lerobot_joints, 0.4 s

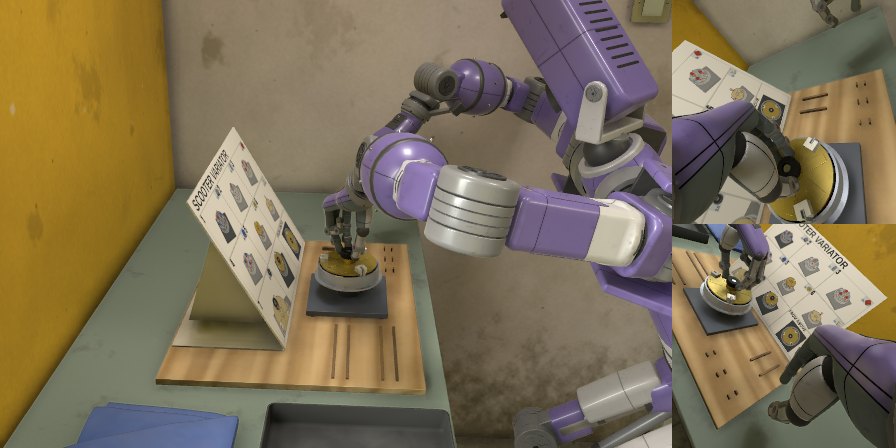R joints 140 84 -87 122 97 -65 5, 472 -271 149, 1 1 -100, 82 57 1, 14, tips 15 26 125, 15 67 125, 6 43 75, -10 40 66. L joints 145 33 -104 108 87 -48 27, 531 -16 112, 0 1 -100, -62 79 0, 22, tips 15 -27 124, 24 -64 126, 6 -65 125, -10 -42 58. Torso joints 253. Base. Camera 440 1114 657, 9 -91 -40, -99 -11 2
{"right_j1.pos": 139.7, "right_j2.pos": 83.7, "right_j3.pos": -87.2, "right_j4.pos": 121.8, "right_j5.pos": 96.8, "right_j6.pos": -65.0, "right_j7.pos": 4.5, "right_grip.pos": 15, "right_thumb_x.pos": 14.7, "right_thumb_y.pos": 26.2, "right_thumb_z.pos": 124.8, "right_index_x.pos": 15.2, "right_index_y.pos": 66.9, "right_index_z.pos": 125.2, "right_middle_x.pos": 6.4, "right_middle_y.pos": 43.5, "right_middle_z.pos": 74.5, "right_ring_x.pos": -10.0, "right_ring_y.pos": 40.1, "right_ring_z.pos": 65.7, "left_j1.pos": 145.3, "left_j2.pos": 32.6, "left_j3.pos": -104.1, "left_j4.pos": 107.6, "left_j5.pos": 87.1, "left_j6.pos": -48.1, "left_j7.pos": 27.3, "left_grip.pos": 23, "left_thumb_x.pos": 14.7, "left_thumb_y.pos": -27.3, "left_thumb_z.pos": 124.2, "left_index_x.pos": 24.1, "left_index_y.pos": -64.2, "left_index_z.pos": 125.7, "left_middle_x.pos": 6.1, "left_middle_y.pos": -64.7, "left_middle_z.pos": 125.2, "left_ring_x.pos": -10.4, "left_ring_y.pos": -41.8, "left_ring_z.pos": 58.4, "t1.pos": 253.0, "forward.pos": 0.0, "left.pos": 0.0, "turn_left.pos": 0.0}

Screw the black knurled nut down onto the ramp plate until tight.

{"right_j1.pos": 139.8, "right_j2.pos": 83.7, "right_j3.pos": -87.0, "right_j4.pos": 121.8, "right_j5.pos": 96.8, "right_j6.pos": -65.2, "right_j7.pos": 4.6, "right_grip.pos": 15, "right_thumb_x.pos": 14.5, "right_thumb_y.pos": 26.1, "right_thumb_z.pos": 124.7, "right_index_x.pos": 15.0, "right_index_y.pos": 66.9, "right_index_z.pos": 126.0, "right_middle_x.pos": 6.3, "right_middle_y.pos": 43.5, "right_middle_z.pos": 73.8, "right_ring_x.pos": -10.0, "right_ring_y.pos": 40.1, "right_ring_z.pos": 65.8, "left_j1.pos": 129.5, "left_j2.pos": 29.2, "left_j3.pos": -84.9, "left_j4.pos": 89.0, "left_j5.pos": 113.1, "left_j6.pos": -66.0, "left_j7.pos": -37.2, "left_grip.pos": 8, "left_thumb_x.pos": 16.6, "left_thumb_y.pos": -44.8, "left_thumb_z.pos": 119.3, "left_index_x.pos": 22.1, "left_index_y.pos": -51.7, "left_index_z.pos": 121.8, "left_middle_x.pos": 5.5, "left_middle_y.pos": -56.0, "left_middle_z.pos": 122.1, "left_ring_x.pos": -10.4, "left_ring_y.pos": -42.6, "left_ring_z.pos": 55.7, "t1.pos": 251.7, "forward.pos": 0.0, "left.pos": 0.0, "turn_left.pos": 0.0}
